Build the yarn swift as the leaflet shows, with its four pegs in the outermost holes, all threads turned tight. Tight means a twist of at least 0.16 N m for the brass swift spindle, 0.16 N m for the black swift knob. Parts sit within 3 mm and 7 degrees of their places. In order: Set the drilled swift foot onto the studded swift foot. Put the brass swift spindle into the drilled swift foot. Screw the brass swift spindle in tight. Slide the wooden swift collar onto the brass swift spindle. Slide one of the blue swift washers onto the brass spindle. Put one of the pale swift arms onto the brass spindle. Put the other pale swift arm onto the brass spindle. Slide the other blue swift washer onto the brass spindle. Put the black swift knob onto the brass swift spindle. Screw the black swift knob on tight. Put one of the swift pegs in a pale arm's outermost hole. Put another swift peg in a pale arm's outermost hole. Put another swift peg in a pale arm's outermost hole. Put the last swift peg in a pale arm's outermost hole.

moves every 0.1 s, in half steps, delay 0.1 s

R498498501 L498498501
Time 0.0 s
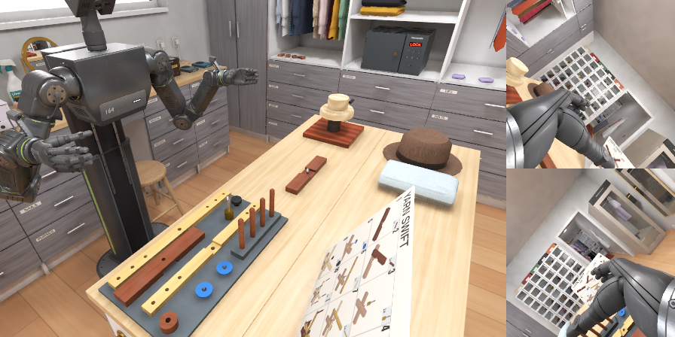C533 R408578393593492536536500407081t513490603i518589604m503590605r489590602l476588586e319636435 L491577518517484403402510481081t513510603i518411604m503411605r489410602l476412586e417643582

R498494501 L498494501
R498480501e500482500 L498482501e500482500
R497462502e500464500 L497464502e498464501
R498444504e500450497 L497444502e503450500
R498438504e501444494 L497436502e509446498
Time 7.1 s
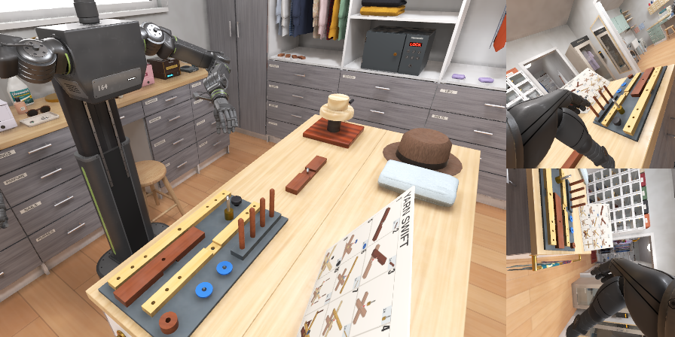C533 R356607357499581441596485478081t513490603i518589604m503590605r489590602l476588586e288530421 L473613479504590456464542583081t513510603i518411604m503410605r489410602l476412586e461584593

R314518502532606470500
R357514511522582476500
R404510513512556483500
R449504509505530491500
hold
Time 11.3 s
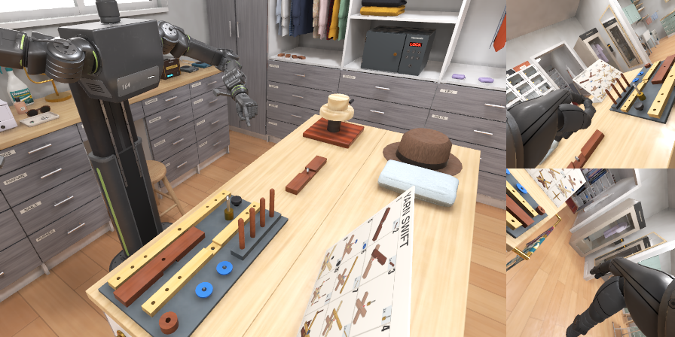C533 R357611356489593465562479425081t513489603i520589604m505590605r491534556l482533551e309525430 L497613492509590457455542579000t528434579i524411604m504467554r492468549l482468546e473584604

B553539549
B553538549
B550536546
B546532541
B539528535
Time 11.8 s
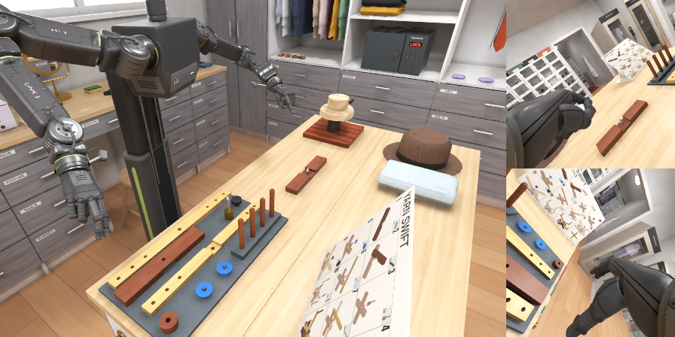C533 R415611361494593464574479435081t513489603i520589604m505590605r491534556l482533551e360525426 L531614518515590459443542571000t528434579i524411604m504467554r492468549l482468546e491584627

B531522528
B523516521
B513508512
hold
hold
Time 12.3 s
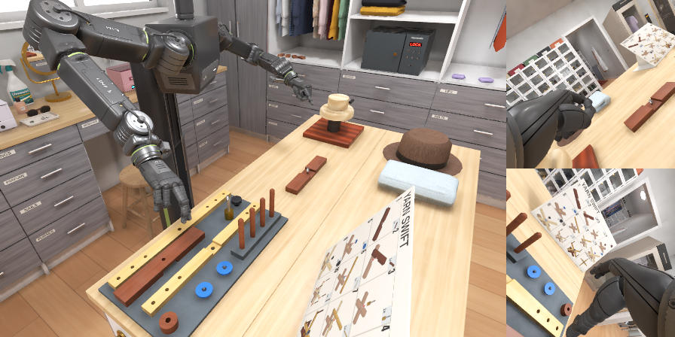C533 R454611371498593463580479444081t513489603i520589604m505590605r491534556l482533551e388525428 L553614540520590460436542564000t528434579i524411604m504467554r492468549l482468546e499584640

hold
hold
hold
hold
hold
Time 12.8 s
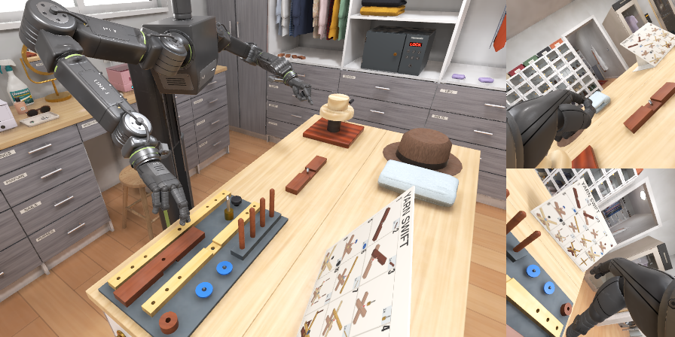C533 R453611370499593463580479444081t513489603i520589604m505590605r492534556l482533551e388525428 L552613538520590461436542564000t528434579i524411604m504467554r492468549l482468546e499584640

hold
hold
E493501
E471506
E438512
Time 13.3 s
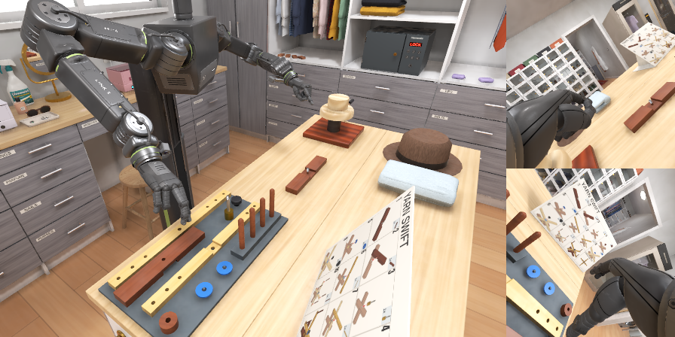C533 R453611370499593463580479444081t513489603i520589604m505590605r491534556l482533551e388525428 L552613539520590461436542564000t528434579i524411604m504467554r492468549l482468546e499584640

E406518
E385522
E382522
E398519
E430513
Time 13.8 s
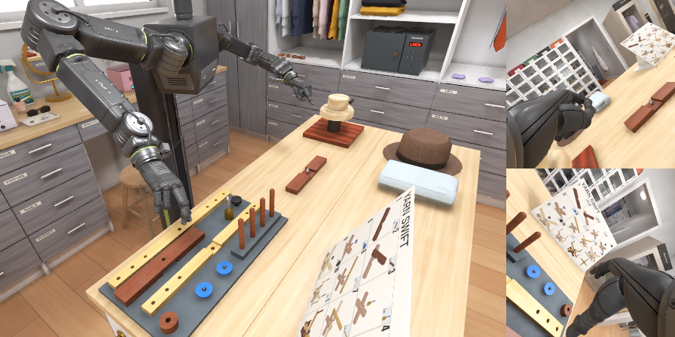C533 R453611370499593463580479444081t513489603i520589604m505590605r491534556l482533551e388525428 L552613539520590461436542564000t528434579i524411604m504467554r492468549l482468546e499584640

hold
hold
hold
hold
hold
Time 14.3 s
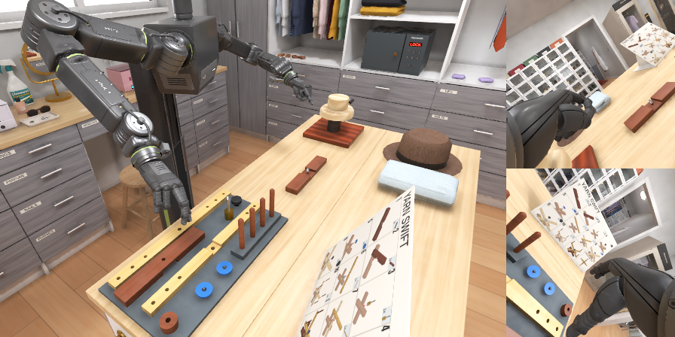C533 R453611370499593463580479444081t513489603i520589604m505590605r491534556l482533551e388525428 L552613539520590461436542564000t528434579i524411604m504467554r492468549l482468546e499584640

hold
R489496502t500501500i500497501m500499500
R477500502502500501500t500506501i500491501m500493500
R457524500505500503500t500511501i500486501m500488500
R440552501507498504500t500515501i500488500m500488500
R431580500507498507500t500513500i500491500m500488500
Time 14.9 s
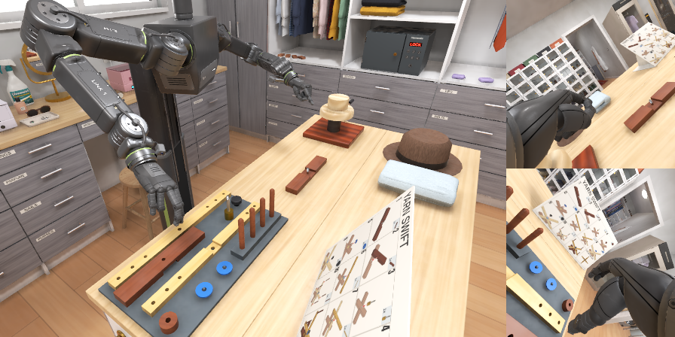C533 R449613370498594465580481444070t513497604i520578606m505581605r491534556l482533551e386525429 L552613539520590461436542564000t528434579i524411604m504467554r492468549l482468546e499584640

R428598500510498511500t500505500i500496500m500495500
R433606499511500519500t500504500i500497500m500495500
R442606500512502525500t500508500i500497500r500500499l501500499
R461588501512502522500t500502500i500499500
R477566502507500514500
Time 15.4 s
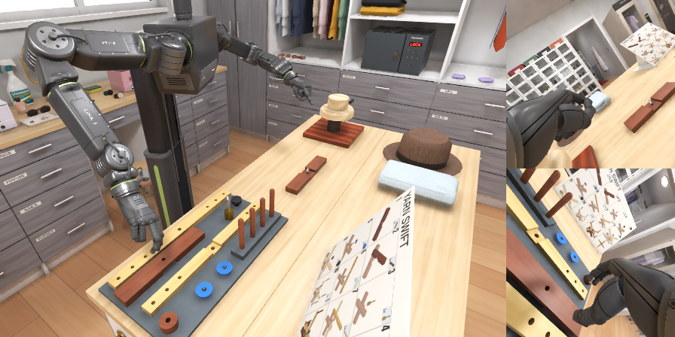C533 R435635370487595472582494443049t513510605i520570605m505572605r492534556l482533550e384536427 L552613539520590461436542564000t528434579i524411604m504467554r492468549l482468546e499584640

R489538502504500508500
hold
hold
hold
hold
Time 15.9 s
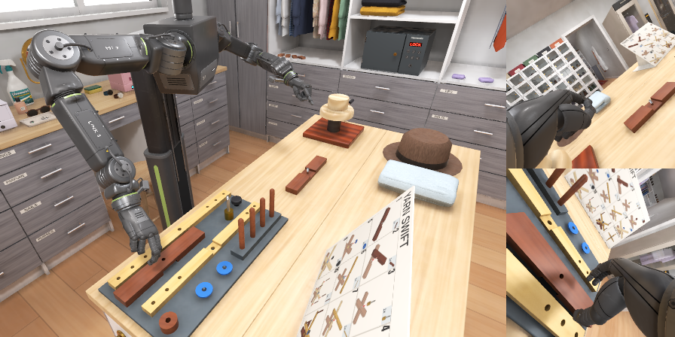C533 R432642370482595475582500443050t513508604i520571605m505571605r492534555l482533550e388540423 L552613539520590461436542564000t528434579i524411604m504467554r492468549l482468546e499584640

R499498502
hold
hold
R498496503
hold
R498498503
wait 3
R510510492
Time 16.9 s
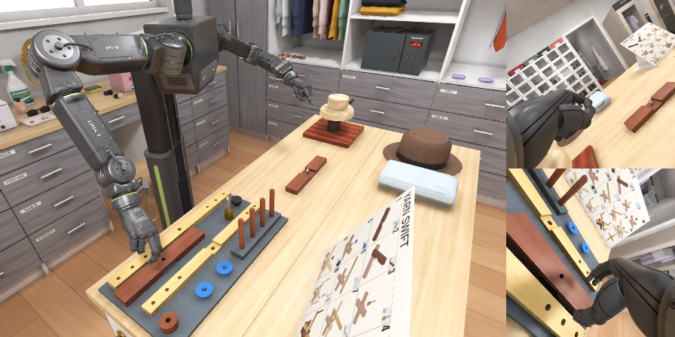C533 R432642370482595475582500443050t513508604i520571605m505571605r492534555l482533550e387540423 L552613539520590461436542564000t528434579i524411604m504467554r492468549l482468546e499584640

R518526483498502499500
R518546483
R511556490
R503552499
R499538502
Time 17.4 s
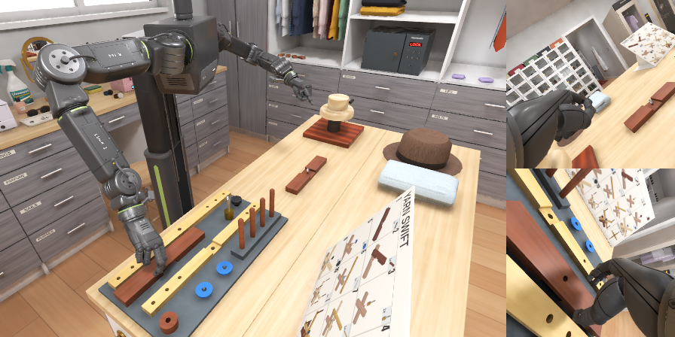C533 R435650367483595475582500442051t513508604i520571605m505571605r492534555l482533550e390547420 L552613539520590461436542564000t528434579i524411604m504467554r492468549l482468546e499584640

R498522503
hold
hold
Rt505499501
Rt506499501
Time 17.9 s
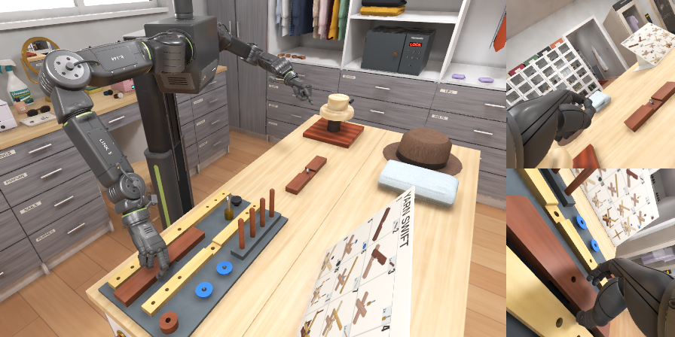C533 R436652368482595475582500442050t508508604i520571605m505571605r492534555l482533550e391550419 L552614540520590460436542564000t528434579i524411604m504467554r492468549l482468546e499584640

Rt506503501i500498500m500497500
Rt505505501i500495500m500495500
Rm500495500
Rt504505501i500495500m500495500
Ri500501500m500495500
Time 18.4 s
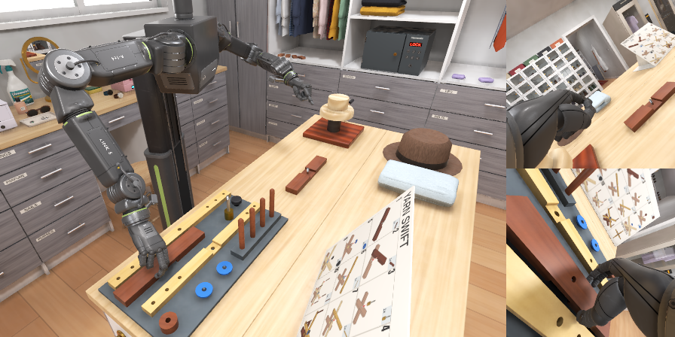C533 R436652369481595475581501442045t508509604i520567606m505567605r492534555l482533550e392550419 L552614540520590460436542564000t528434579i524411604m504467554r492468549l482468546e499584640

Ri500501500m500495500
Rt505500501m500495500
Rt505508500i500495499m500497499
R494508494r500500499l500500499
R493500493t505509500i500495500m500498499r500501498
R494488494t505509500i500497500m500497499
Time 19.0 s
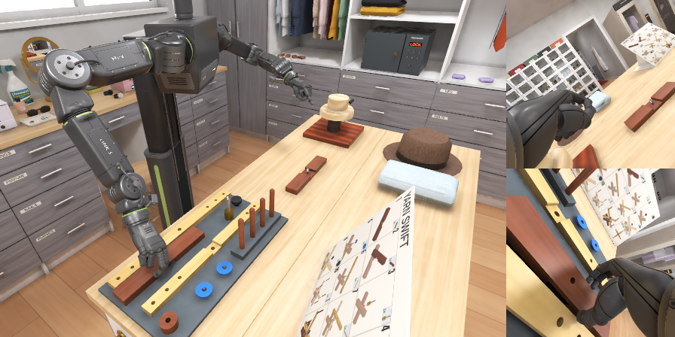C533 R436652369481595475581501442041t508510604i520564605m505563605r492534555l482533549e392550419 L552614539520590460436542564000t528434579i524411604m504467554r492468549l482468546e499584640

R496478495l500500499
R498468499t501508499i499495499m500497499
R501462503t501507499i500495499m500496499
R501456506t501506499i500495500m500496500r500500499
R508444510t501506499i500496500m500496500l500500499
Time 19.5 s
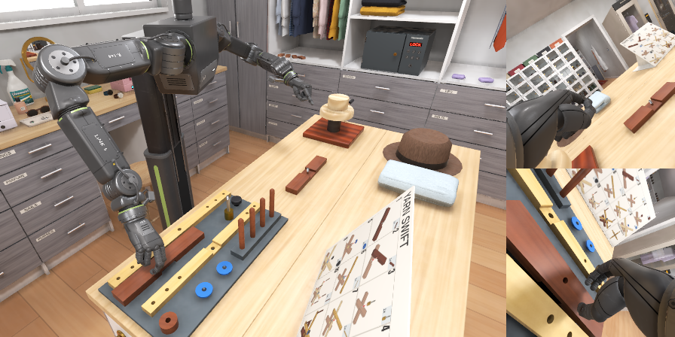C533 R435648367482595475582500442028t512519604i519560605m505559604r492534553l482533548e390546420 L552613538520590461436542564000t528434579i524411604m504467554r492468549l482468546e499584640

R513444513t500500501i500498501m500499501r500499502l500500502
R510462511t500500501i500497500m500497501
R504482508t500500501i500497500m500497501
Rt500503500i500496500r500500501
R499498502t500504500i500496500m500496500
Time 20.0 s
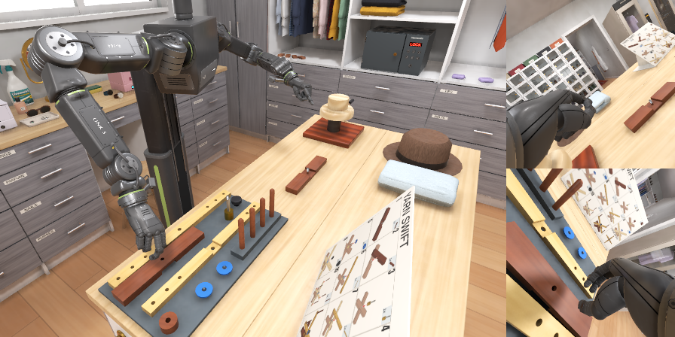C533 R437639369482595474582500442019t513523604i520555605m505554605r492533555l482533550e390538421 L552613539520590461436542564000t528434579i524411604m504467554r492468549l482468546e499584640

Ri500496500m500495500
Rt500503500i500496500
Rt500503500i500496500m500495500
Rt500503500i500496500m500495500
Rt500503500i500496500m500495500
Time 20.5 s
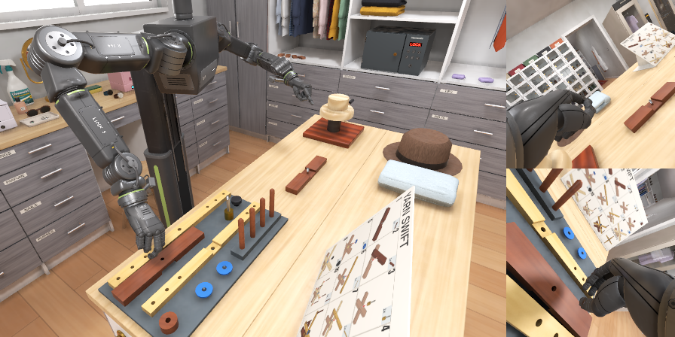C533 R437639369483595474582500442009t513527604i520549605m505548605r492534555l482533550e390538421 L552613539520590461436542564000t528434579i524411604m504467554r492468549l482468546e499584640

Rt500503500i500496500m500495500
Rt500503500i500496500
R498492503t500496500i500507500m500509500
R496480502t500489500i500514500m500516500
R494478501t500484500i500518500m500519500
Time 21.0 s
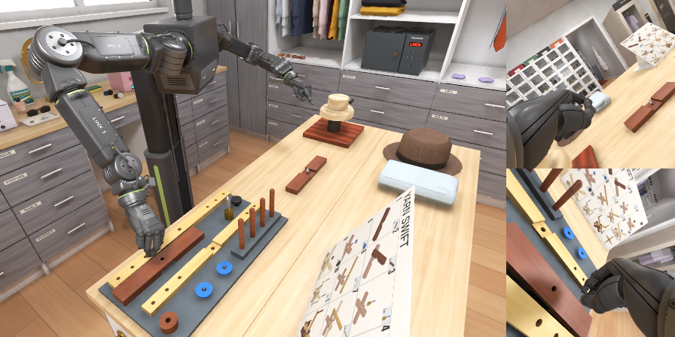C533 R437639369483595475582499442001t513531604i520545605m505543605r492534555l482533550e390538421 L552613539520590461436542564000t528434579i524411604m504467554r492468549l482468546e499584640

R489500498t500482500i500520500m500520500
R489526495t500485500i500515500m500515500
R491542496
R494540498
R497526501
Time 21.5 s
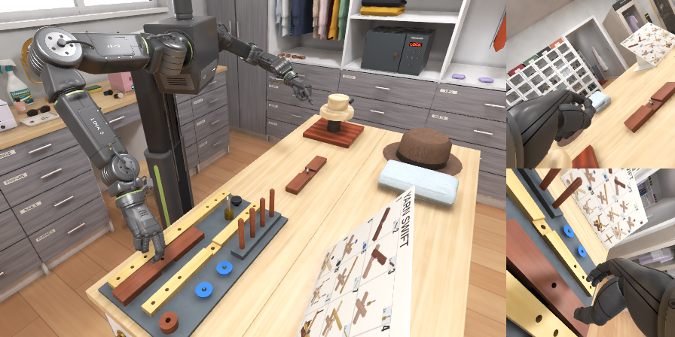C533 R436639369483595474582499442046t513510604i520569605m505569605r492534555l482533550e389539422 L552613539520590461436542564000t528434579i524411604m504467554r492468549l482468546e499584640

hold
hold
hold
hold
R494514501500502500500t500497500i500503500m500503500
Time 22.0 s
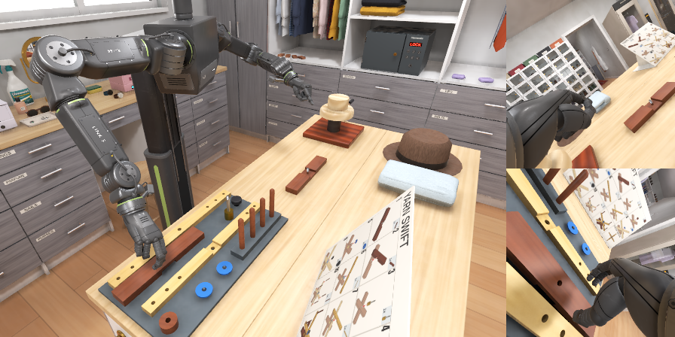C533 R435644368483595475582499442051t513507604i520571605m505571605r492534555l482533550e389543421 L552613539520590461436542564000t528434579i524411604m504467554r492468549l482468546e499584640

R493530500500504500500
R494540498
R496542499
R499536502
R499530502
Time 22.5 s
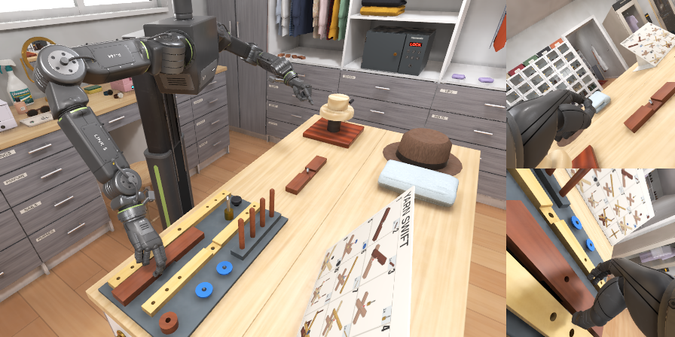C533 R434650368482595475581500441057t513504604i520574605m505574605r492534555l482533550e389548421 L552613539520590461436542564000t528434579i524411604m504467554r492468549l482468546e499584640

hold
hold
R495514497500500500500t505501501
R493512496t506501501
Rt508501501
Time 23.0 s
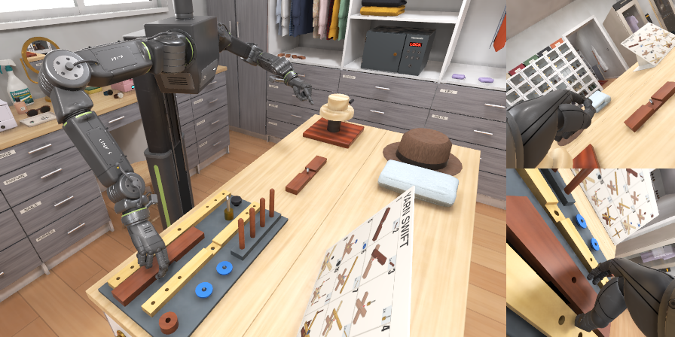C533 R435652369481595475580501441057t508504604i520574605m505574605r492534555l482533550e391550419 L552614540520590460436542564000t528434579i524411604m504467554r492468549l482468546e499584640

hold
Rt507505501i500497500m500497500
Rt506507501i500495500m500495500
Rt505507501i500495500m500495500
Rt505507501i500495500m500495500
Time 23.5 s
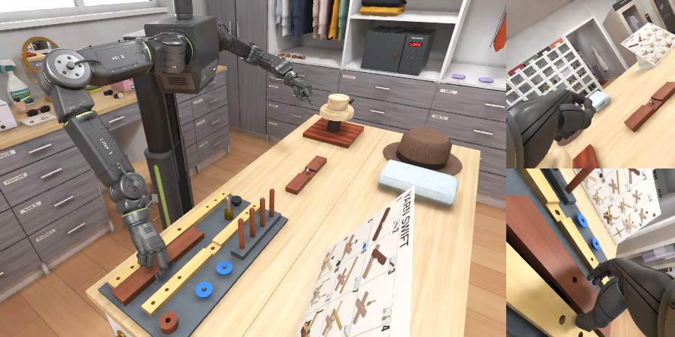C533 R435653369480595476580502441054t507505603i520571605m505571605r492534555l482533550e392549419 L552614539520590460436542564000t528434579i524411604m504467554r492468549l482468546e499584640

Ri500495500m500495500
Ri500495500m500495500
Ri500495500m500495500
Ri500495500m500495500
Ri500495500m500495500
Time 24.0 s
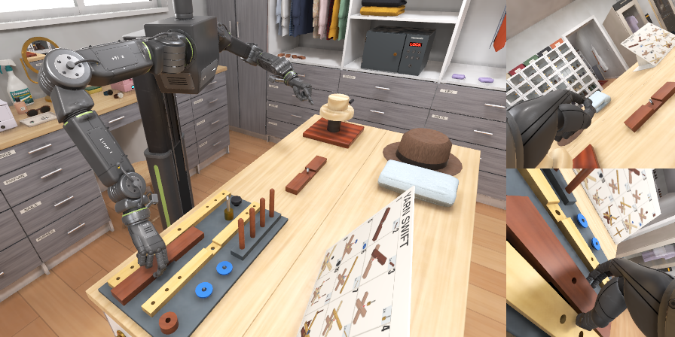C533 R435653369480595476580502440047t507506604i520565605m505565605r492534555l482533550e392549419 L552614540520590460436542564000t528434579i524411604m504467554r492468549l482468546e499584640

Rt506505501i500498500m500498499
Rt506518499i499493498m500493497r500500499l501500499
Rt507532495i499487497m500488495r500500497l501500498
Rt508542490i498483495m499484494
Rt509540489l500500498
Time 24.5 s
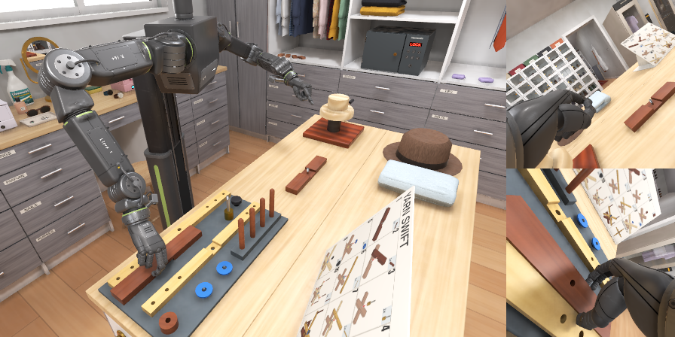C533 R435653369480595476580502440040t507508604i520560605m505560604r492534554l482533549e392549419 L552614540520590460436542564000t528434579i524411604m504467554r492468549l482468546e499584640

R494508494t510536489i498482495m499484495r500500498l500500498
R494500494t510537488r500500498
R494490494i498481494m500483494r500500498l501500498
R494478494r500500498
R495470497
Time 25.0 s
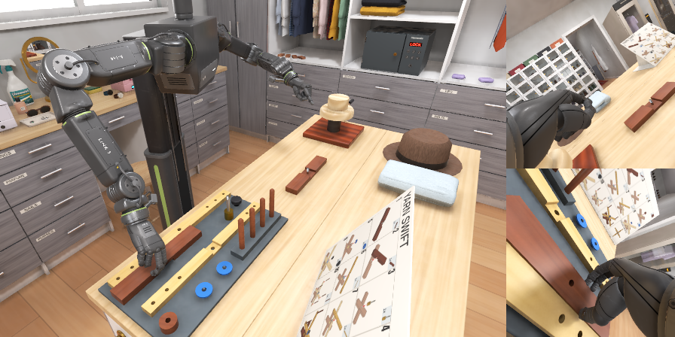C533 R435652369481595475580501441032t507513604i521558605m505557604r492533551l482533546e391549419 L552614539520590461436542564000t528434579i524411604m504467554r492468549l482468546e499584640

R499464502t508536485i497480493m499482493r500500498l500500498
R499458504t504512495i498486496m499488497r500501498
R508442513t502508497i499489497m500491498
R520428520t499485508i501507503m502508506r500500507l500500506
R529430529t499490507i501502502m502505505
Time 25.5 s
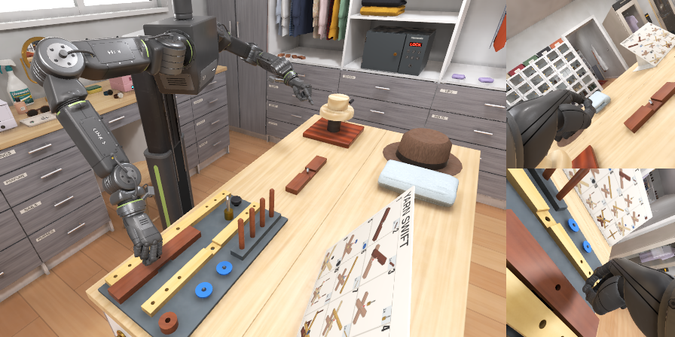C533 R434645368481595475580500441000t513542597i519545603m503541600r492534549l482533544e390542421 L552613539520590461436542564000t528434579i524411604m504467554r492468549l482468546e499584640

R523454523i500500502m501503504l500500505
Rt499499502i500498501m500497501
Rt500504500i500496500m500496500
Rt500504500i500495500m500497500
Rt501505499i499497499m500498499
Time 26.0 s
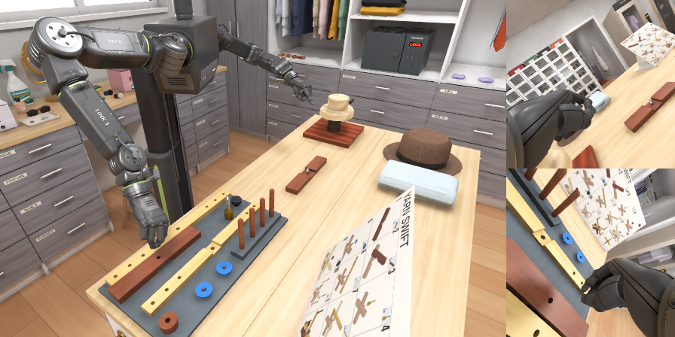C533 R439635372481595475580500441000t512533604i520546605m505543605r492533556l482533550e391534422 L552613539520590461436542564000t528434579i524411604m504467554r492468549l482468546e499584640

R497490501t500499500i500503500m500503500
R494480501t500485501i501516501m500517501
R487484498t500473501i501529501m501524501
R477498492498498499500t500472500m500525500
R470524487t500481499i499519498m500518499
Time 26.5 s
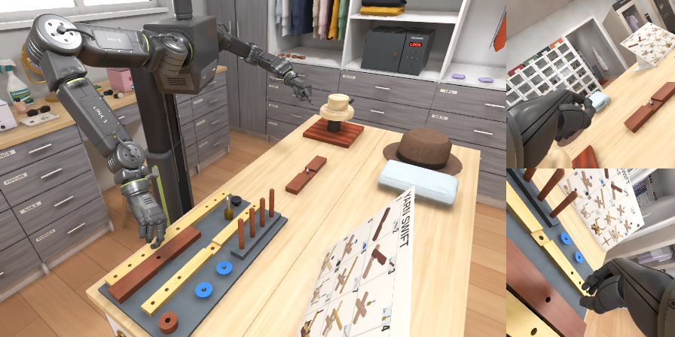C533 R438633372481595475581500441020t512523605i521556607m506556606r492533556l482533550e390532423 L552613539520590461436542564000t528434579i524411604m504467554r492468549l482468546e499584640

R468550486500498500500i499508498
R475558491
R484552495500498500500
R493532500500498500500
hold
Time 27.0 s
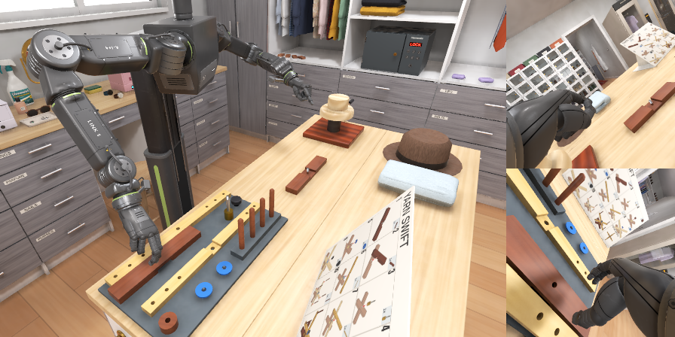C533 R433642369482595475581500442057t512505604i520574605m506574605r492533556l482533550e387541423 L552613539520590461436542564000t528434579i524411604m504467554r492468549l482468546e499584640

hold
R499500502
hold
hold
R496506502500502500500
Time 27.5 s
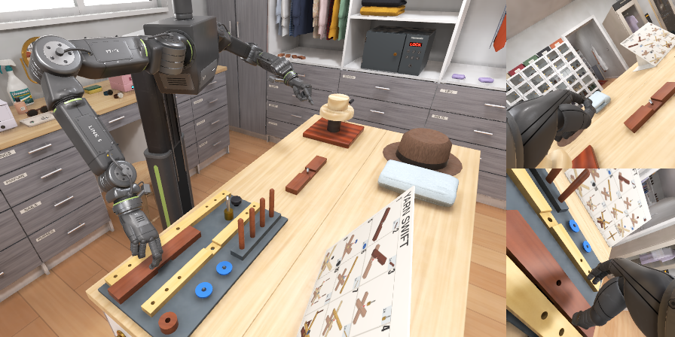C533 R433644369482595475582500442057t512504604i520574605m506574605r492533556l482533550e387543423 L552613539520590461436542564000t528434579i524411604m504467554r492468549l482468546e499584640

R492518504500504500500
R492532504500506500500
R496542502
R497542501
R499536502
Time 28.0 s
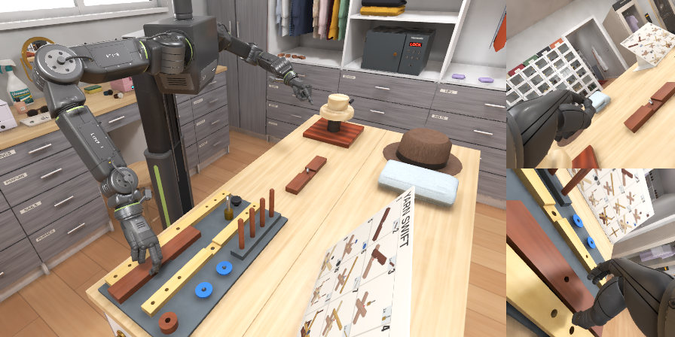C533 R432649369481595475580500440057t512504604i520574605m506574605r492533556l482533550e387547422 L552613539520590461436542564000t528434579i524411604m504467554r492468549l482468546e499584640

R499524502
hold
Rt504501501
Rt507501501
Rt508501501
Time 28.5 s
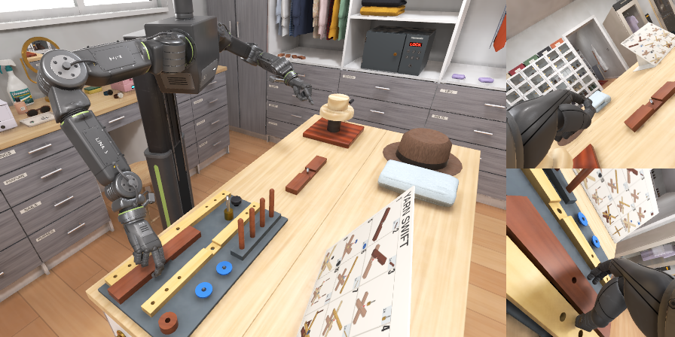C533 R432653370480595476580501440058t507504604i520574605m506574605r492533556l482533550e389550421 L552614540520590460436542564000t528434579i524411604m504467554r492468549l482468546e499584640

Rt508503501i500499500m500499500
Rt506506501i500495500m500495500
hold
Rt505506501i500495500m500495500
Ri500495500m500495500
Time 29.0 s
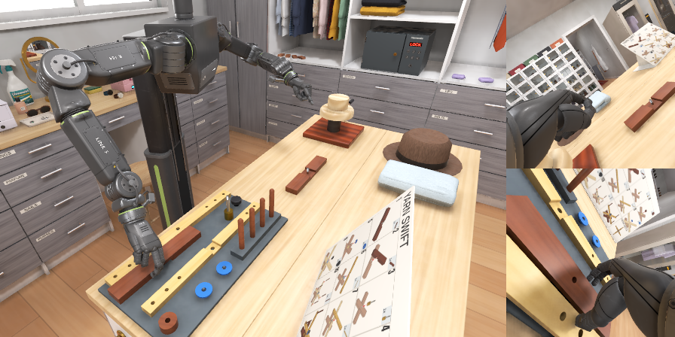C533 R432653370479595476580502440053t507505604i520570605m506570605r492533556l482533550e389550421 L552614540520590460436542564000t528434579i524411604m504467554r492468549l482468546e499584640

Ri500495500m500495500
Rt506501501i500495500m500495500
Ri500495500m500495500
Ri500501500m500495500
Ri500502500m500495500
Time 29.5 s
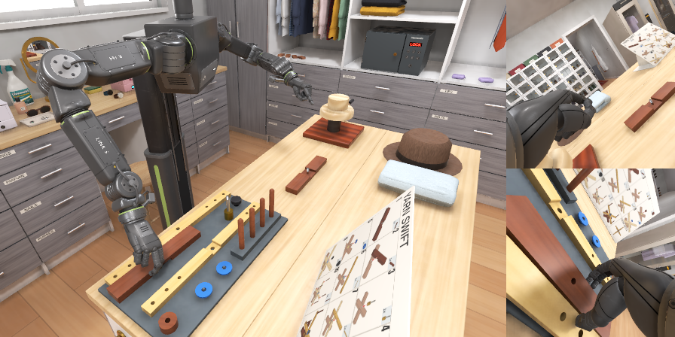C533 R432653370479595476580502440047t507504604i520563605m506563605r492533556l482533550e389550421 L552614539520590461436542564000t528434579i524411604m504467554r492468549l482468546e499584640

Rt506503501i500499500m500499500
Rt506515500i499492499m499495498r500501499l500500499
Rt507529497i499485498m499489496r500500497l500500498
Rt508541491i498481495m499483493
Rt508541490l501500498
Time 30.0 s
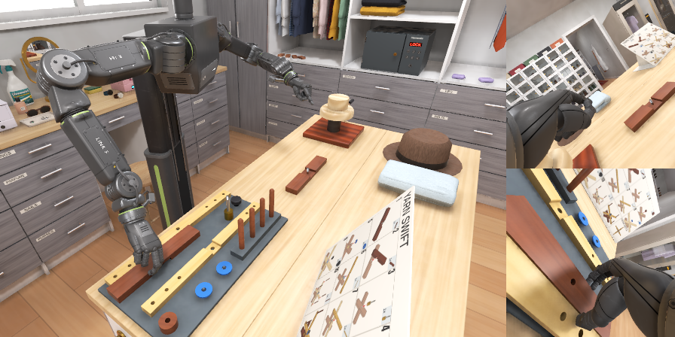C533 R432653370480595476580502440040t506508604i520561605m505561605r492534554l482533549e389550421 L552614539520590460436542564000t528434579i524411604m504467554r492468549l482468546e499584640

Rt510538489i498480494m500481493r500500498l501500498
Rt510537487i498479493m500481493r500500498
R493504496r500500498l500500498
R494494498r500500498l500500498
R494484498
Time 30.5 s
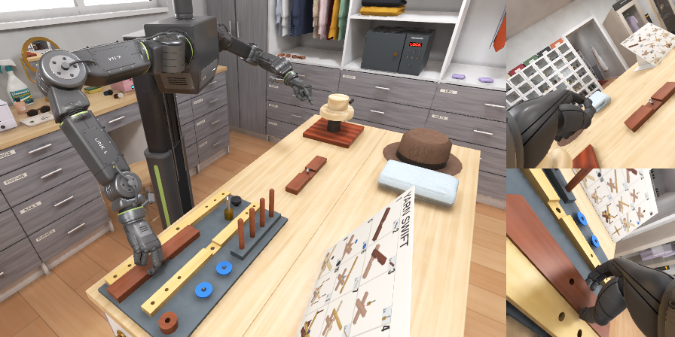C533 R432652370480595475580501440033t506514604i520559605m506559604r492533551l483533546e388550421 L552614539520590461436542564000t528434579i524411604m504467554r492468549l482468546e499584640

R494474498t509536487r500500498l500500498
R496466499
R497464505t505515493i498485495m499487496r499501498l500501499
R506454516t503512495m499488497
R516446530500496500500t500481508i502508504m500507505r500501501l500500501
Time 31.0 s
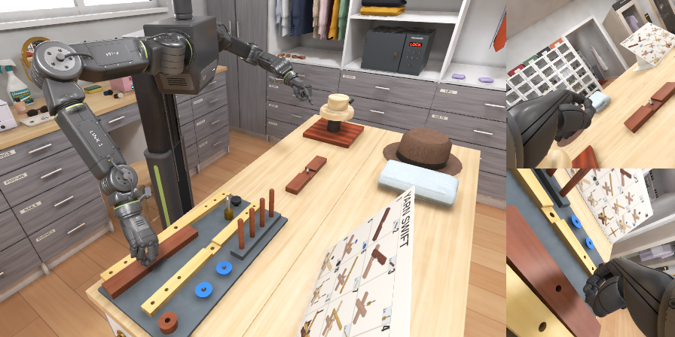C533 R431646370481595475580500440000t513539597i518544602m506544600r492534548l482534544e387546422 L552613539520590461436542564000t528434579i524411604m504467554r492468549l482468546e499584640

R520452532t500490506i503505503m500504504r500500507l500499506
R513470523500496500500t500493506i502503503m501502504l500499506
Rt500502502
Rt500505500i500496500m500496500r500500502
R499500502t500506500i500494500m500496500
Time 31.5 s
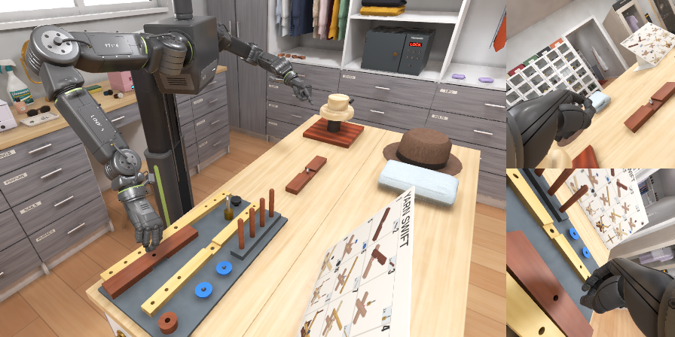C533 R435639374481595475581500442004t513530605i520548606m505545606r492534555l482533549e387538424 L552613539520590461436542564000t528434579i524411604m504467554r492468549l482468546e499584640

Rt500499500i500499500m500504500
R496506502500502500500t500492500i500508500m500511500
R492512504500504500500t500486500i500511499m500516500
R489520505500506500500t500482500i500521500m500518500
R489522505500506500500t500481500i500519500m500518500
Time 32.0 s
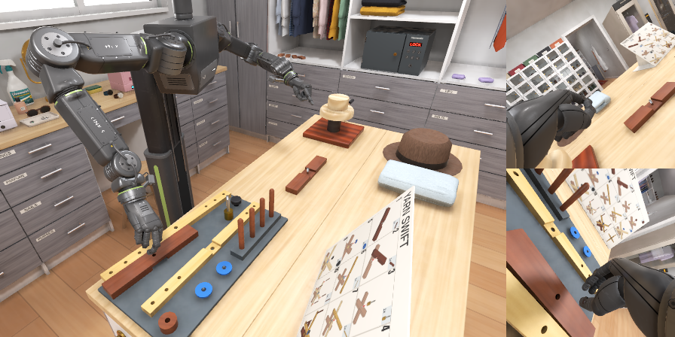C533 R434641374481595475580501441017t513524605i520552606m505555605r492534555l482533550e387539424 L552613539520590461436542564000t528434579i524411604m504467554r492468549l482468546e499584640

R489522505500506500500t500483500i500519500m500516500
R491522506500506500500i500511499
R491522506498506499500
R489522505498506499500
R492522504500506500500
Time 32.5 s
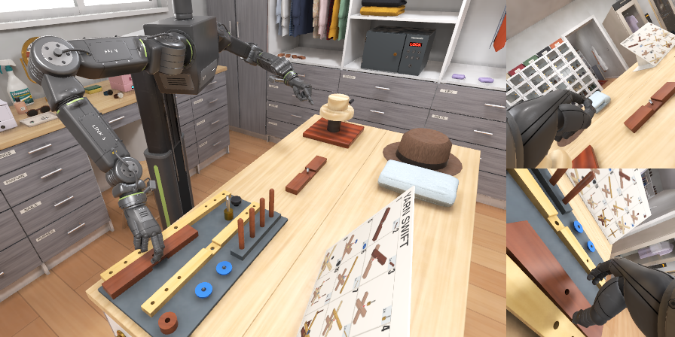C533 R432646375480595476578500437056t512505605i520574606m505574605r492534555l482533550e386543424 L552613539520590461436542564000t528434579i524411604m504467554r492468549l482468546e499584640

R493522503
R496522502
R499520502
R501514498
R504506498
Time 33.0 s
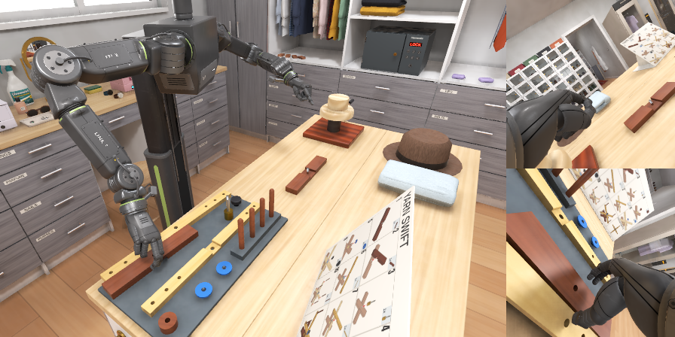C533 R431651375480595477576500435057t512505605i520574605m505574605r492534555l482533550e385548424 L552613539520590461436542564000t528434579i524411604m504467554r492468549l482468546e499584640

R506500494
R510498492
R515500488
R519500486
R522500485
